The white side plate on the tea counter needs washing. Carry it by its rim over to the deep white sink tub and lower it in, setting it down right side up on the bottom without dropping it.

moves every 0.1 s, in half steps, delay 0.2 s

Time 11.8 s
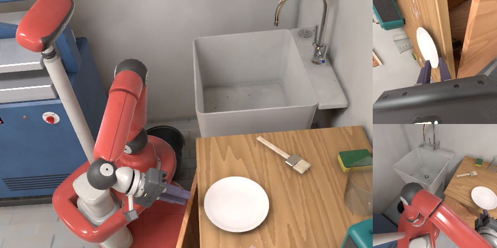C545 R479716393584554500446584500021e441675479

R542536506
R551536505
R549528504
R541516502
R530506503
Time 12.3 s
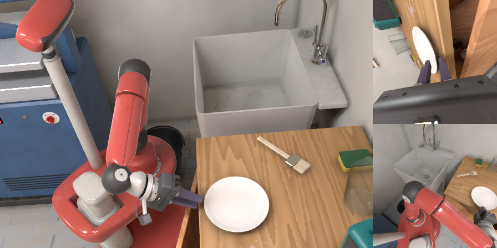C545 R489723394584554500446584500021e445675480

R522502502
R514500502
R510500501
hold
hold
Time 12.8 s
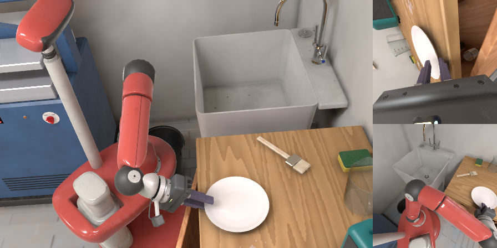C545 R495725394584554500446584500021e447676480

R501498502500500500480
hold
hold
hold
R499496502
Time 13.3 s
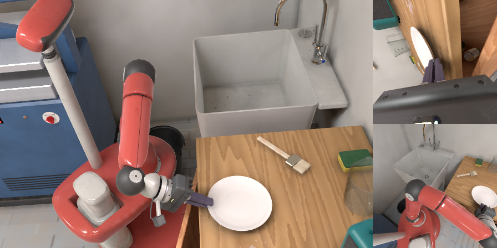C545 R495725394584554500446584500003e447676480

R499490502
R499480502
R499468502
R499460504
R499462504
R499468502
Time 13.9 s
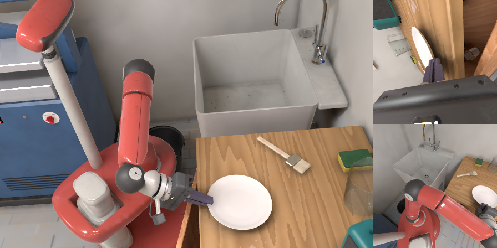C545 R495721394583555500445583500002e446675481

hold
R499492502
hold
R501496504
hold
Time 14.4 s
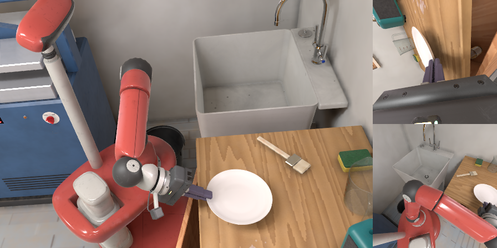C545 R495716394584555500445584500002e445675481

R501496504
R505492518499494498500
R513486535499488498500
R522480561501478498500
R529478578501472498500
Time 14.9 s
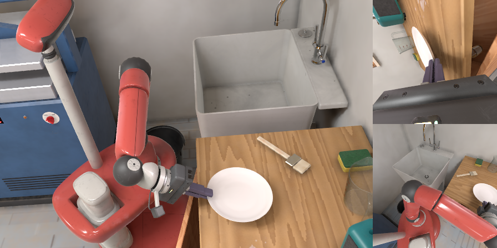C545 R496715397584555503445584498002e443674482

R534478596501466498500
R535482606499464498500
R535486615501460498500
R532488616501460498500
R532492616501462498500
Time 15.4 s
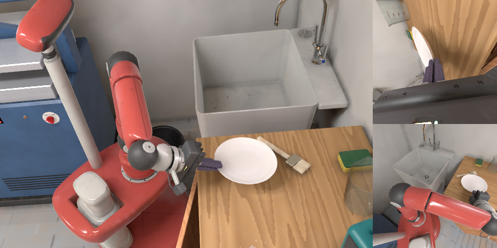C545 R504711421579555527448584482002e432672488

R531494620501462498500
R531498620501462498500
R531500620501464498500
R528502617501464498500
R525502618502464499500
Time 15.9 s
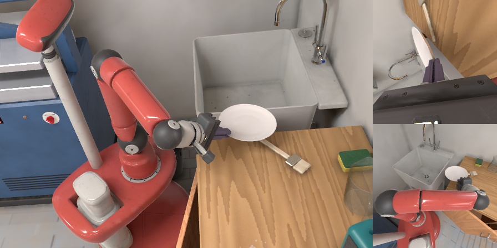C545 R512710451566555552457583465002e421671489

R526506616502466499500
R525508618501466498500
R524510618501466498500
R524512616501466498500
R523516613502468501500
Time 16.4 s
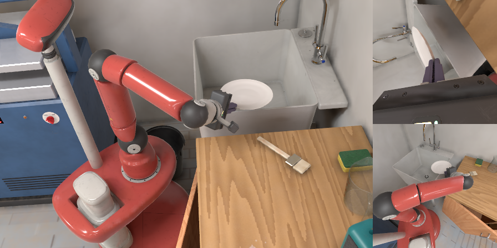C545 R519712481547555569470583454002e421671490

R521520613502468501500
R519524612502466499500
R517528611502466499500
R518534610501466498500
R516540607501466498500
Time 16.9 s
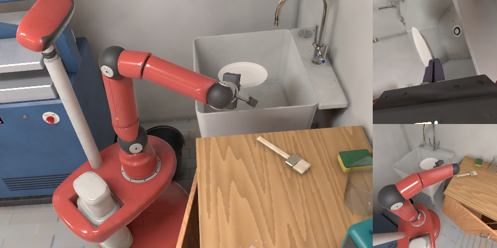C545 R524718510524555580485583447002e430671494

R513546604502466501500
R512552600502466501500
R509558595502466499500
R507564590502466499500e574526551
R505572581502468501500
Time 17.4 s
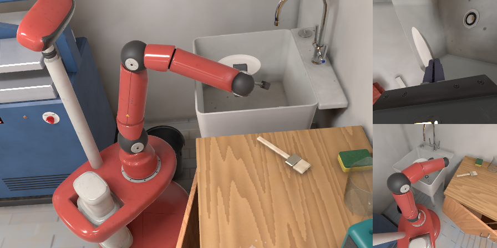C545 R528731537498555583502583445002e447674503

R504580576502468501500
R503588568502470501500
R501594561502470499500
R498598549502474499500
R499602539502478501500
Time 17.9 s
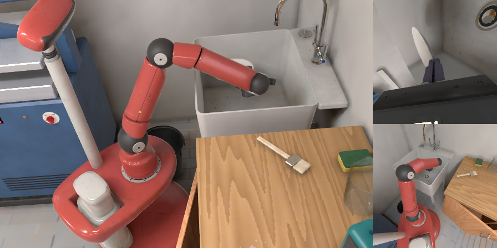C545 R529753556475555579517583448002e465683516

R498606527502484501500
R497610516502488501500
R498600506
R499588502e545546524
R498568499
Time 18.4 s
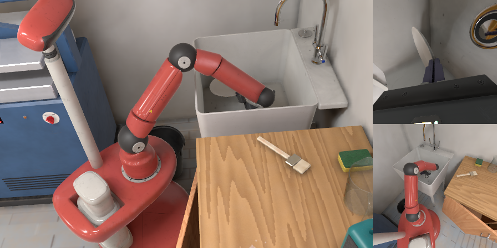C545 R529781563464555576524584451002e480696523

R498552499
R499534498
R498526499
R498520499
R500514500
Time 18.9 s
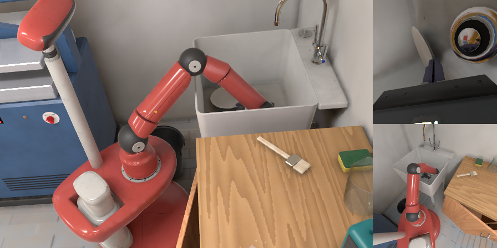C545 R529795563464555576524583451002e486703526

R500508500
R498508499501500502500
hold
hold
R500498500
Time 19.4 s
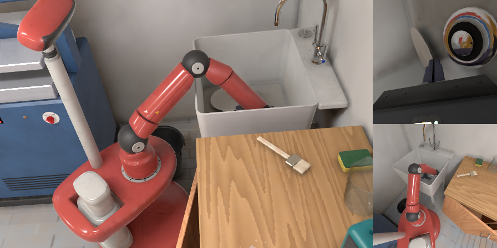C545 R529798563464554576523584451002e488705527

hold
R500500500498500499518
hold
hold
hold
R499498498
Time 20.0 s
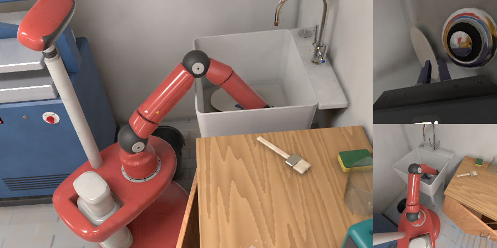C545 R529798563464555576523584451020e488705527

R503496488
R508494479
R512492472
R514486473
R515470477
R515450486500500500540
